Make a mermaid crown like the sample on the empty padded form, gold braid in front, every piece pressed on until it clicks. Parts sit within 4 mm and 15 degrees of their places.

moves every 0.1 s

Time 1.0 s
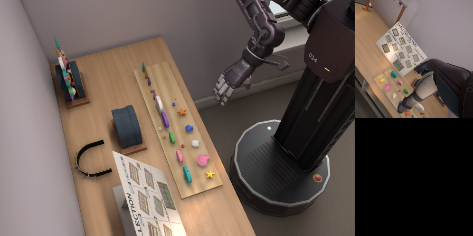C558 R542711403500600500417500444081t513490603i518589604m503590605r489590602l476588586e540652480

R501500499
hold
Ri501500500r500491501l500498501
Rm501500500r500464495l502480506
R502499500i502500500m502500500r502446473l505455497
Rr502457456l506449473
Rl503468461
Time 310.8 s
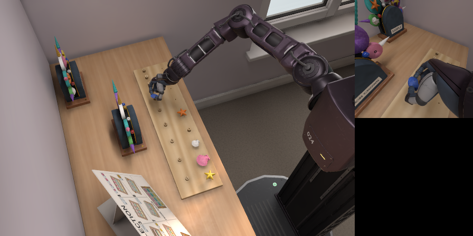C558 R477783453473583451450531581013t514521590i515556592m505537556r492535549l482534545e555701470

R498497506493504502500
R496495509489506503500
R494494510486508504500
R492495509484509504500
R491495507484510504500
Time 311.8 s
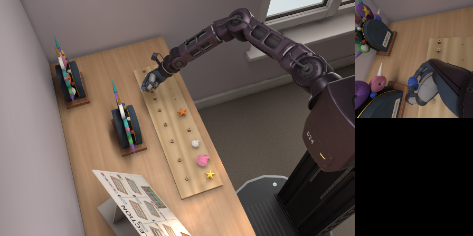C558 R466778458442546433470564570013t514521590i515556592m505537556r492535549l482534545e554704469

R486499488487513505500
R485499487488512505500
R485500485489512504500e485502489
R486500483491510503500e488505490
R487499484493508503500e498515494
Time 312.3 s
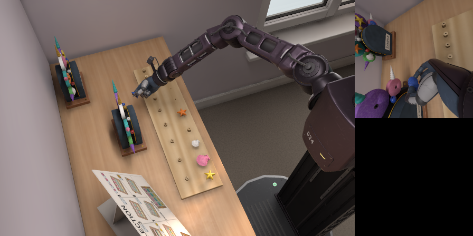C558 R457778451427529438478576561013t514521590i515556592m505537556r492535549l482534545e548707465

R490501488494509503500e504521496
R491500491494509503500e503521495
R489500489494508504500
R488501489495508504500
R490501492496507503500
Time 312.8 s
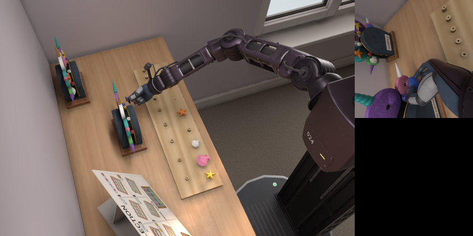C558 R451778446417519447482580557013t514521590i515556592m505537556r492535549l482534545e550719461

R494500496498505502500
R497499498499503501500
hold
hold
hold
R497498497499500500500e497501497
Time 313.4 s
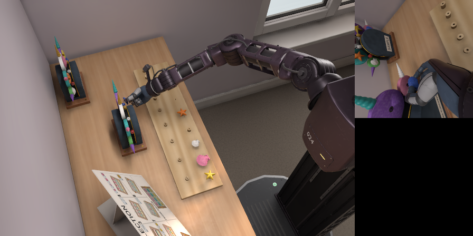C558 R449778445415516451484582556013t514521590i515556592m505537556r492535549l482534545e550722459

R493498497e495503494
R493498497e495503493
R496499497e497503495
R498499497e498502497
R499500498e499503497
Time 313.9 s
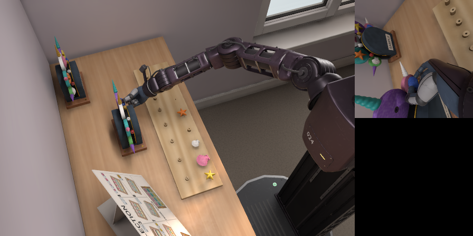C558 R446778444415516450484582555013t514521590i515556592m505537556r492535549l482534545e548724457

R499499498e499503497
Re500503498
R500499497
R499500497
hold
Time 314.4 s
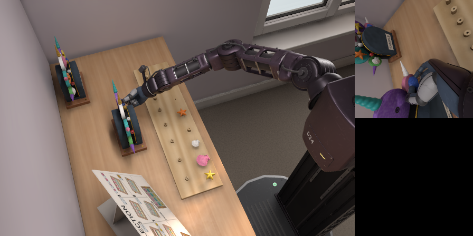C558 R445778444415516450484582555013t514521589i515557592m505537556r492535549l482534545e548725455

hold
hold
R499499498e500504498
R498499497e499505496
R496499497e498504495
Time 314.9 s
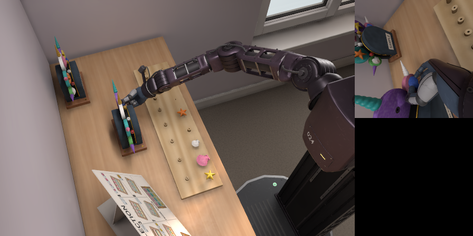C558 R445778444415516451484582555013t514521589i515557591m505537556r492535549l482534545e548727455

R495499497e496503494
Re497502496
hold
R498498497
R500498498
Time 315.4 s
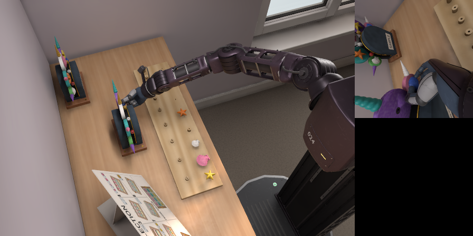C558 R444778444414516451484582555013t514521590i515556590m505537556r492535549l482534545e548728454

hold
hold
Ri500497500
Rt500501500i500499500
Rt500499500i500501500
Rt500496500i500503500
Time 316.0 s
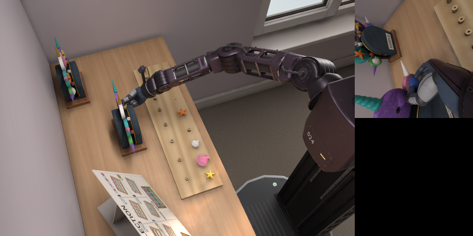C558 R444778444414516451484582555014t514521590i514557590m505537556r492535549l482534545e548728454

Rt499494501i499505500
Rt499492501i499509501m500500503r500499502l500499502
Rt500492501i499510502m500500505r500499504l500499503
Rt500493501i499509502m500500505
R501499497t501493501i499507502m500500504r500500504l500500502
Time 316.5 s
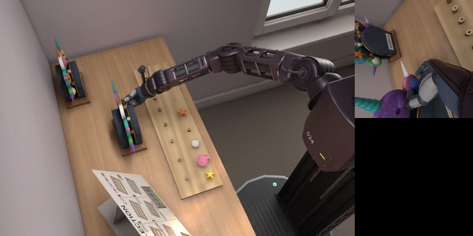C558 R444778444414516451484582555025t512515590i513567591m505537560r492534553l482533547e548727454

R505498498t502494500i500500501r500500502
R510498500t502494500i500497500r500500502l500500501
R513497502l501500502e512501509
R513500504t499502500e511503507
R507506505t499504500e505505500
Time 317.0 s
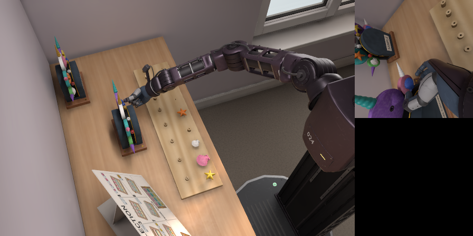C558 R449779445415516451484582555028t514510591i513566592m505536562r492534555l482533550e552728457

R501512506e499507494
R499514504e495506492
R498510502e493503493
R496504500e493501493
R495501498e493501493
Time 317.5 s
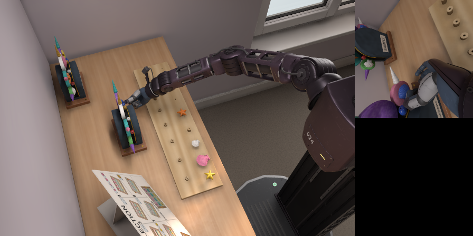C558 R447784447415516450483582555026t513513591i513566592m505536562r492534555l482533550e550730454

R494499497e493500493
R495499497
R493500496t501501500
R492500495
R492500494
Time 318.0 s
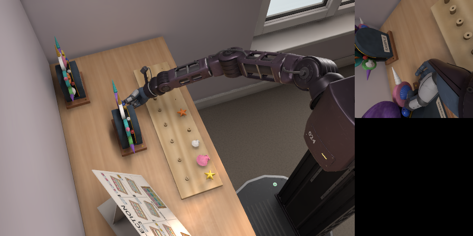C558 R446783447415515450483582555025t511513590i513566592m505536562r492534555l482533550e548730452

R493501495t503501500
R497502496
R501502498t504500501
R504501499
R506500501
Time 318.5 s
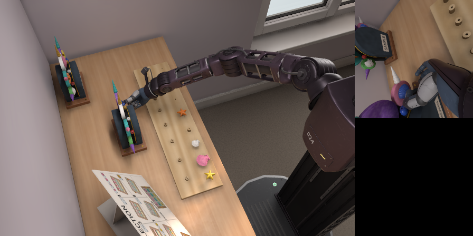C558 R447784447415516450483582555026t515513591i513566592m505536562r492534555l482533550e549730453

R506499501
R506499500t499500500
Rt498500500
R502499499
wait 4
R502499499
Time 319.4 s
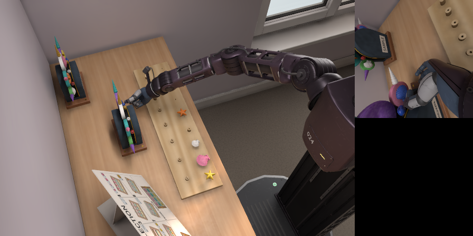C558 R448784448415516451484582555025t513514591i513566592m505536562r492534555l482533550e551730455

hold
hold
hold
R505499499
R509498501500499501500
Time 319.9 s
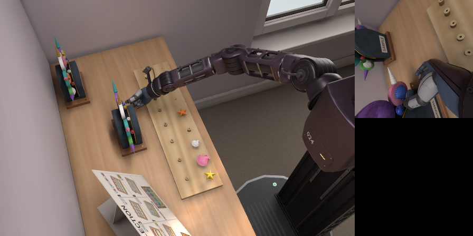C558 R449784448415516450484582555025t513514591i513566592m505536562r492534555l482533550e552731455

R513498503502496503500
R517499503505492506500
R520499501507489509500
R521498499508488511500
R520498497509487512500
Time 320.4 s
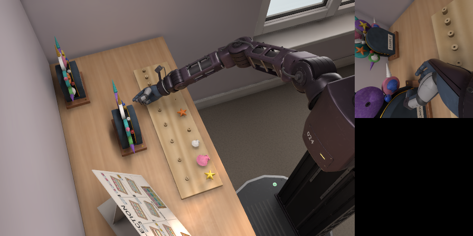C558 R457783449421511440466574558025t513514591i513566592m505536562r492534555l482533550e558728462

R520498495509486512500
R519498494508486511500
R518499492508487511500
R517498492508487511500
R517498491509486511500
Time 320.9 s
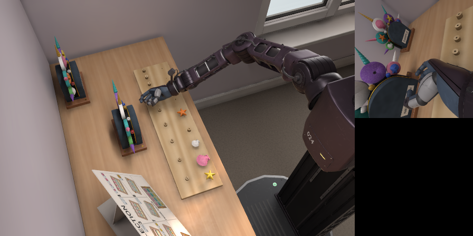C558 R468783445438507422435552556025t513514591i513566592m505536562r492534555l482533550e562726465

R516498491509486511500
R515498490508486511500
R514498489508486511500
R513497489508486510500
R513497488508486510500
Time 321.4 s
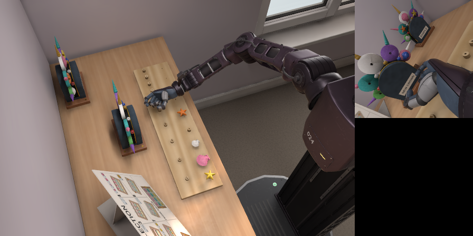C558 R476782440457509410416532544025t513514591i513566592m505536562r492534555l482533550e563727465

R513497489508487511500
R514498488509486511500
R513498488509486510500
R512497488508486510500
R512498488507486510500
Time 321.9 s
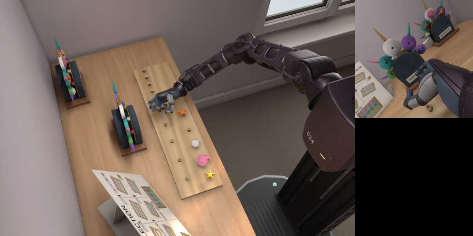C558 R483781434478518404403508524025t513514591i513566592m505536562r492534555l482533550e562727465

R512498488508486511500
R512497488508485511500
R512497488508485510500
R511497488508486510500
R511498488508486510500
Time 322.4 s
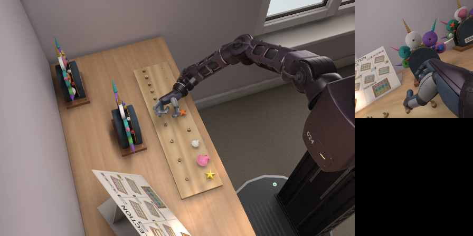C558 R490781428499530404401488498025t513514591i513566592m505536562r492534555l482533550e560727463

R511498488508485510500
R511498488508485510500
R510497489507486510500
R506498493505492506500
R503499497502497502500
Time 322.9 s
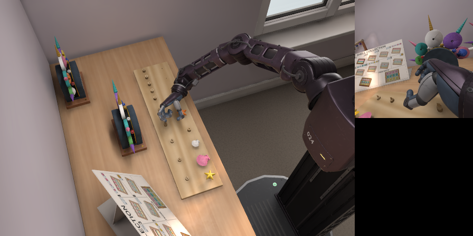C558 R495780423515543411408474472025t513514591i513566592m505536562r492534555l482533550e558726463

hold
hold
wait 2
R499499499
hold
R500500499
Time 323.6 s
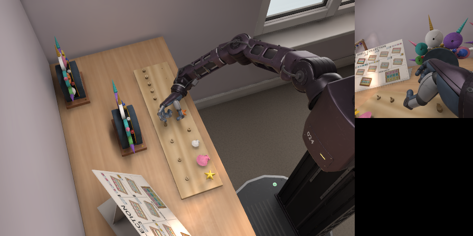C558 R495780423515543411408474472025t513514591i513566592m505536562r492534555l482533550e558726463

hold
hold
hold
R505499495503494504500
R509498491506488509500
R510498489508485511500
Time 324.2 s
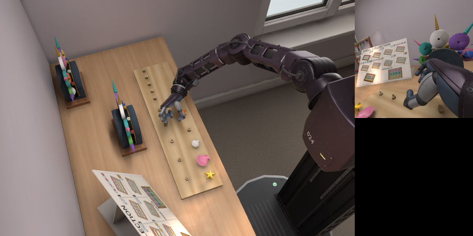C558 R496781422518546413411471466025t513514591i513566592m505536562r492534555l482533550e557725462

R510498489508485510500
R510498489508485510500
R511499490508485510500
R510499490507486510500
R510499491507486510500
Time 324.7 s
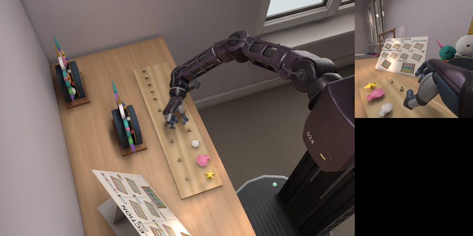C558 R502781417531564429433462437025t513514591i513566592m505536562r492534555l482533550e555722463

R509499491507485510500
R510500491507485510500
R510500491507485511500
R510500492507485511500
R509500493507485510500
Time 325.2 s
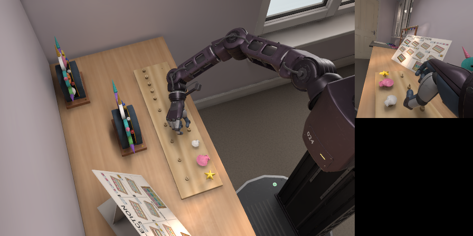C558 R508781413534578448461461417025t513514591i513566592m505536562r492534555l482533550e553719463

R509501493507486510500
R509501493507486510500
R509502494507485511500
R508502494507485511500
R508503495506485511500
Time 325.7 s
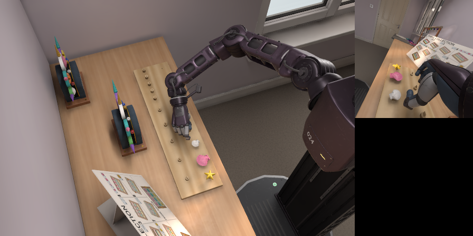C558 R512783411529590467492468406025t513514591i513566592m505536562r492534555l482533550e551717463

R508503496506485510500
R508504496506485510500
R508505496506486511500
R508506497506486511500
R506507498506486511500
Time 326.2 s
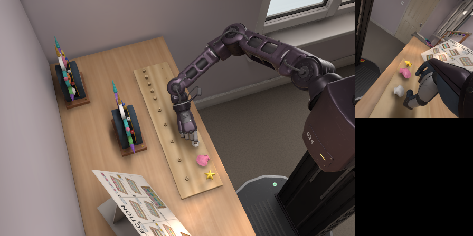C558 R515786410516597484523480405025t513514591i513566592m505536562r492534555l482533550e551715464

R505508498506486511500
R505508498505488509500
R504507499504490507500
R502505499502494505500
R501504499501496503500
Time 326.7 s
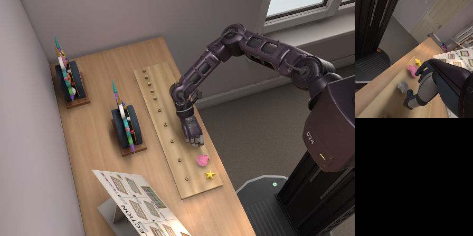C558 R517790410504600494543492410025t513514591i513566592m505536562r492534555l482533550e550715463

R501503499501498502500
hold
hold
hold
R500506500
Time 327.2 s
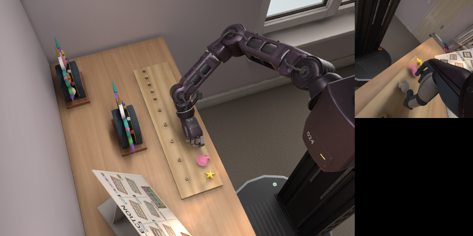C558 R517791410502600495546494411025t513514591i513566592m505536562r492534555l482533550e550715463

R500513500
R500516500
R500515499
R500512499
R501508499
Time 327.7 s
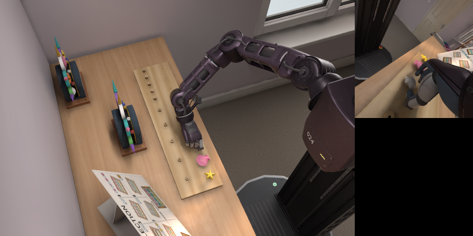C558 R516798410502600495546494411025t513514591i513566592m505536562r492534555l482533550e549720460

R501505499
R501503500
hold
R500500499
R500500499
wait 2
Rt501504500i501495500
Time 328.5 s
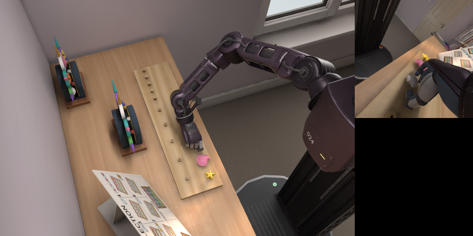C558 R516800410502600495546494411025t513514591i513566592m505536562r492534555l482533550e549721460

hold
Ri500495500
Rt500502500i500495500
Ri501495500
Rt500502500i501497500
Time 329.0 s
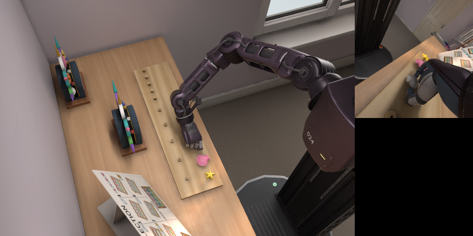C558 R516800410502600495546494411017t514518591i514559592m505536562r492534555l482533550e549721460

Rt500503500i500500499
Rt500504499
Rt500500499i500498499
Rt500502499i501494499m500500499r500500499l500500499
Rm500500497r500500497l500500498
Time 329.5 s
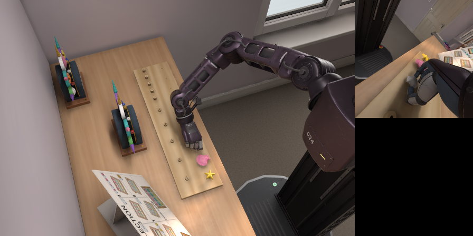C558 R516800410502600495546494411015t514520590i514558591m505536562r492534555l482533550e549721460

R501498499t500503499
R501497499t500504499i500495499m500500497l500500498
R500495500m500500497r500500498l500500498
R500492500t501504499i501495498r500500498
R500489499m500500498r500500498l500500498
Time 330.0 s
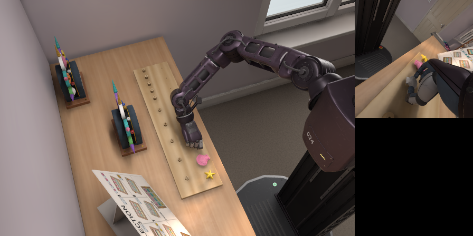C558 R517798410502600495546494411013t514521591i514556592m505537557r492534552l482533547e549719460

R500488499m500501498r500501498l500501498
R498490498501498505500
R495493497501496510500
R491495497502494514500
R488495496502493516500
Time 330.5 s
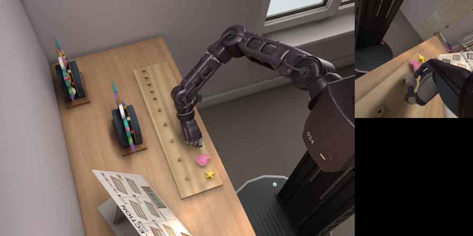C558 R514794410489599496550502414014t515521591i515556592m505538555r492535550l482534545e550716463

R485496496502493518500
R483496495502493518500
R482496495502493518500
R482496495502493518500
R481496496502493519500
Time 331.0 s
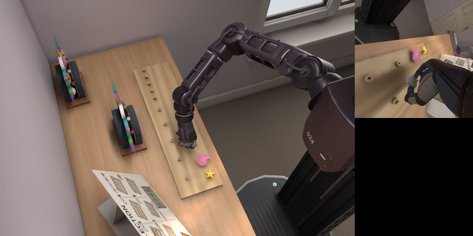C558 R503791407458591496557523421014t515521591i515556592m505538555r492535550l482534545e550714463

R480496496503493518500
R480496496503493518500
R480496496502493518500
R480496496502493518500
R480495497503493518500
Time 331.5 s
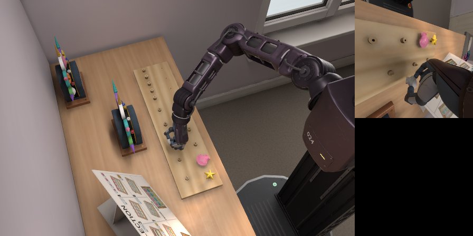C558 R493789406434575493556543429014t515521591i515556592m505538555r492535550l482534545e550715463

R480494497503493518500
R480494497503493518500
R480494498503493519500
R481494498503493518500
R481494498503493518500
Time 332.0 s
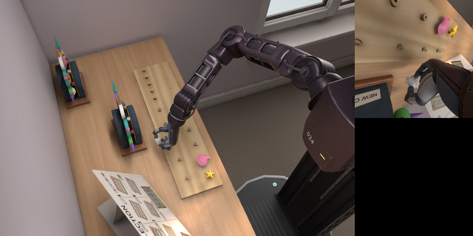C558 R480785404413547486545566440014t515521591i515556592m505538555r492535550l482534545e550717462

R481493498503493518500
R481492499503493518500
R482492499503493518500
R483493499503493518500t499504498r499501499
R483493499503493517500
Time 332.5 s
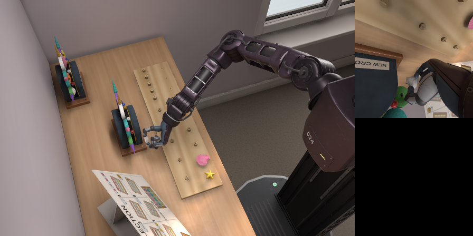C558 R470781404405520476530580448014t515521591i515556592m505538555r492535550l482534545e550720460

R486494499503494515500
R489496498503495511500
R493498498502497508500
R496498499501498505500
R499499499
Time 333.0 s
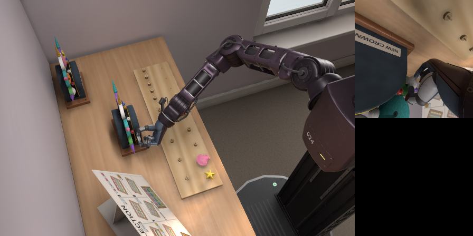C558 R464778403405501467516588455014t514521591i515557592m505538555r491536549l482534545e549723458

R499499499500500501500
hold
hold
hold
R500500499496499499500
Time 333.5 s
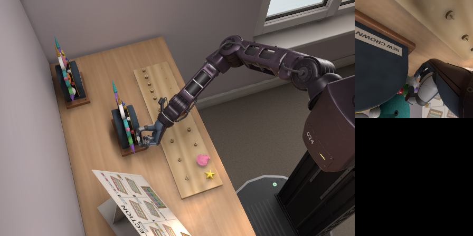C558 R463778403405500467515588455014t514521591i515557592m505538555r491536549l482534545e549723458

R499500498493499497500
R497499499491499497500
R497499499492499497500
R497498499495499498500
R498499498
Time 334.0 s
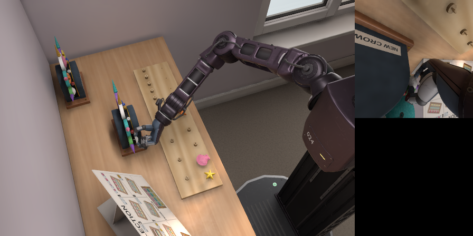C558 R461778403406500466520581444014t514521591i515557592m505538555r491536549l482534545e543716456

R498499498500500500500
R498499498
R498499498
R498500498
hold
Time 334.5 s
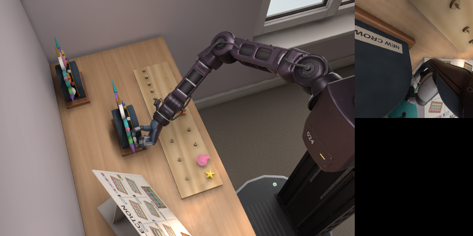C558 R460778402406500466520580444014t514521591i515557592m505538555r491536549l482534545e541716455

hold
hold
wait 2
R502500500
hold
hold
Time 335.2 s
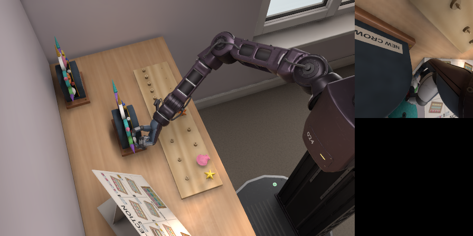C558 R460778402406500466520580444014t513521591i515557592m505538555r491536549l482534545e541716455

hold
R500499499
R498499498
hold
R498500498
hold
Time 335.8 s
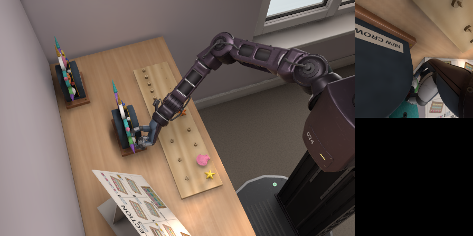C558 R459778402406500466520580444014t513521591i515557592m505538555r491536549l482534545e540716454

hold
Rt501503499i500496499
Rt500501500i500499500
Rt500499500i500501500
Rt500496500i500503500
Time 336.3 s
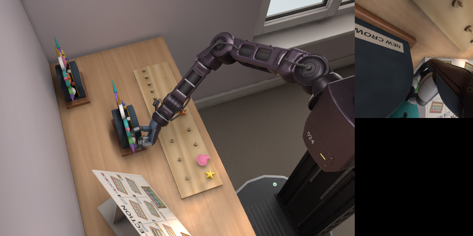C558 R459778402406500466520580444014t513521590i514557592m505538555r491536549l482534545e540716454

Rt500494501i500505500
R500499499t500491501i499509500m500499503r500499502l500500501
Rt500491500i499509499m500500504r500499504
Rt500492500i499505500m500500505r500500503l501498503
Rt500494500i499500500m500500504r500501503l501498503
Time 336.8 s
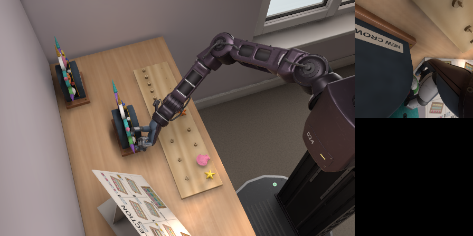C558 R459778402406500466520580444026t512513590i513567591m505537559r491535552l482534546e540716454

R504498501t502495500r500500502
R509498502i500499500
R512500503t502499500m500500501l500500501
R511499504r500500501
R506493507t500502500
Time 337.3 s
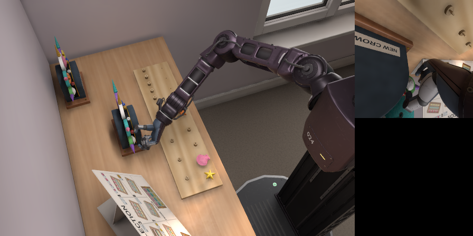C558 R463778403406500466520580444029t514510591i513566591m505537562r491535554l482532549e544716457

R500488509t500503500r500499501l500501501
R497487508t499503500
R496490505
R494494501
R493497499
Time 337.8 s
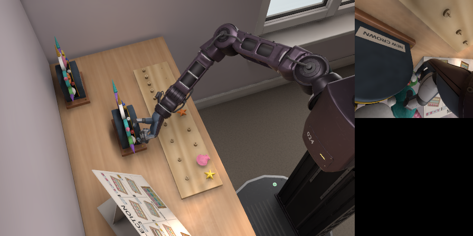C558 R461773407406500466520580444026t514513591i513566591m505537562r491534555l482533550e543711459

R492499496t500501500
R492500496
Ri500500501
hold
R498500499i500500503
